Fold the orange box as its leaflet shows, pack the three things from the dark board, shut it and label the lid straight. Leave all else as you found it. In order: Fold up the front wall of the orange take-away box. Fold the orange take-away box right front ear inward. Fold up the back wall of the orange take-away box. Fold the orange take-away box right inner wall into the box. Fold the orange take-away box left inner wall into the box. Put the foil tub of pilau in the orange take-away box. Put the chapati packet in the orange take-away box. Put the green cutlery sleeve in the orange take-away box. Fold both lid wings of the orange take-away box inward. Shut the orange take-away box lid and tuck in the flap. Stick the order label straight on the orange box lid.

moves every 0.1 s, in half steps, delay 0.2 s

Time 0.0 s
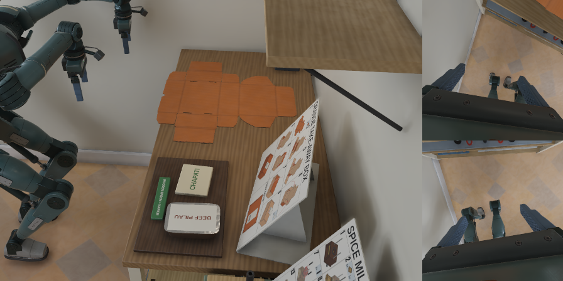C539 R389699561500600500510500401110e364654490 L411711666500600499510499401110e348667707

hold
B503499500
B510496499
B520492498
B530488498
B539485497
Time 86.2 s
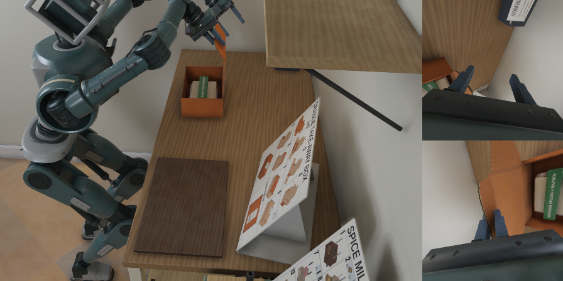C539 R511676598572569498431572501003e458642524 L526688661562567460573431499075e418663692

R564556497498502430500
R570576498498502428500
R568594498498502432500
R558602497497502446500
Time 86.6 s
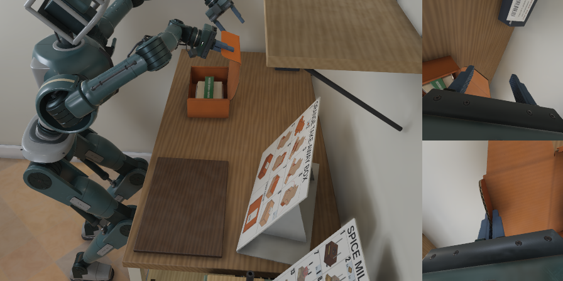C539 R524682598598520498480598501003e460646528 L526688661563567460573431499075e418663692

R530578498497502472500
R500530502500500496500
R468474500501502520500
R438446503502500536500
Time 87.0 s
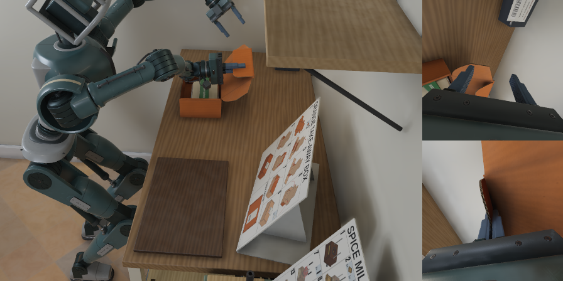C539 R531695597600492499508600499003e462658536 L526688661562567460573431499075e418663692

R412434505502500540500
R396440505502500538500
R382460504500500532500
R384480504501500526523
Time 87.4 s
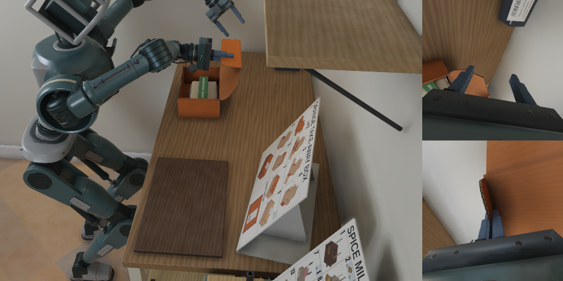C539 R515682598598518498482598500003e458644528 L526688661562567460573431499075e418663692

R424496502
hold
R498500500500500502500
hold
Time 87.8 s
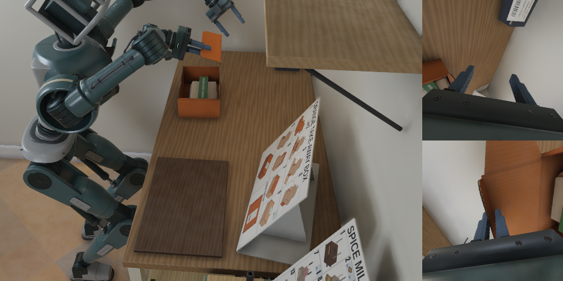C539 R499680598596529499471596500022e456639528 L526688661562567460573431499075e418663692

hold
R500500492500502502525
R502500452500502508500 L502500498
R507502410501500514540 L502500496
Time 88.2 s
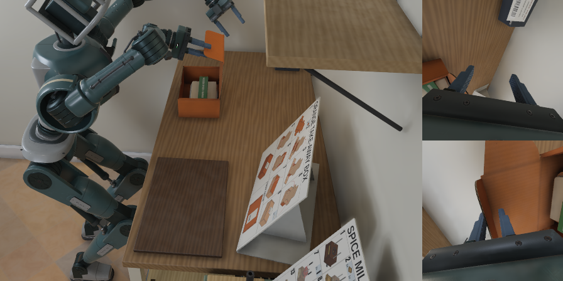C539 R499680597595530498470595500028e456639527 L526688661562567460573431499075e418663692

R516504391505494520538 L504500492
R526508393509488526500 L504500494
R539516402514478533500 L504500496
R551520411520472537500 L504500494
